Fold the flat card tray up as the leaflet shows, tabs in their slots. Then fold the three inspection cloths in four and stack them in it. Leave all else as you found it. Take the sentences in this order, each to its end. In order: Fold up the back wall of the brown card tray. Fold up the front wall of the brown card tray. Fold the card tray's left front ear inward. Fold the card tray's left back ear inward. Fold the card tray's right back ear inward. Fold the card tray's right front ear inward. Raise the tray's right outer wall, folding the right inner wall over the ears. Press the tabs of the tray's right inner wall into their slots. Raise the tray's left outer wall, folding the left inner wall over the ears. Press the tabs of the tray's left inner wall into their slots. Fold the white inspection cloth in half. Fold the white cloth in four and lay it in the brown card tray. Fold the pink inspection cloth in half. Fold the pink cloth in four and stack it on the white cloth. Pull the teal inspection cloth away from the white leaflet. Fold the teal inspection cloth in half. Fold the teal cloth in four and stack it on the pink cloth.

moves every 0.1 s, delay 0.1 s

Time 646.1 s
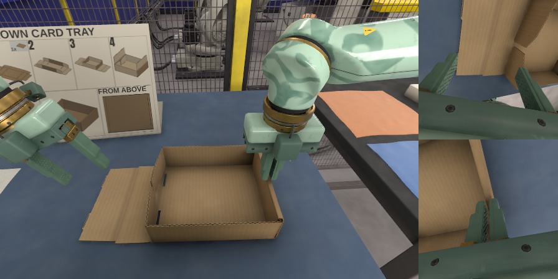C540 R528578311500600500600500502006e595510285 L444573308542591502591458504081e378557261 E497540

R500506500
R500507500
R500508500
R501509500
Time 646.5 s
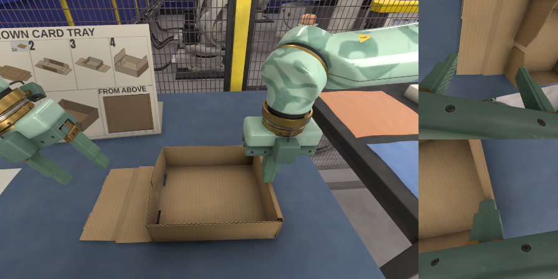C540 R528580312500600500600500502000e594511286 L444573309542591502591458504081e378557261 E497540

hold
hold
hold
hold
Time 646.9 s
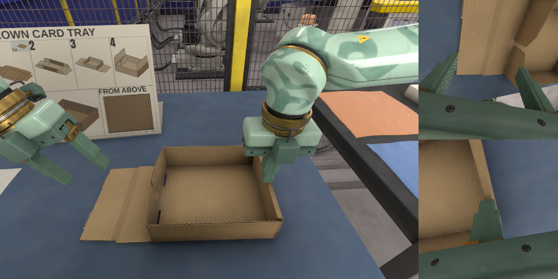C540 R528580312500600500600500502000e595511286 L444573309542591502591458504081e378557262 E497540

R501503500
R501498500
R501493500
R500490499
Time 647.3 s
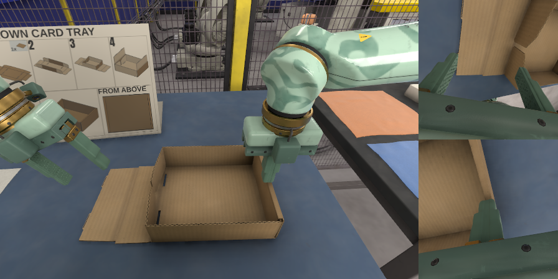C540 R528580311501600500600499502000e594511286 L444573308542591502591458504081e378557261 E497540

R500492499
hold
hold
hold
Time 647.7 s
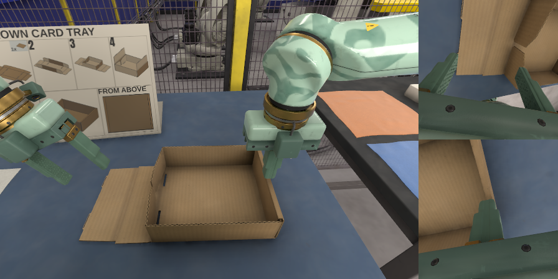C540 R528577311500600500600500502000e595509285 L444573308542591502591458504081e378557261 E497540

hold
Le496490497
Le492480494
Le491477493
Le493477494
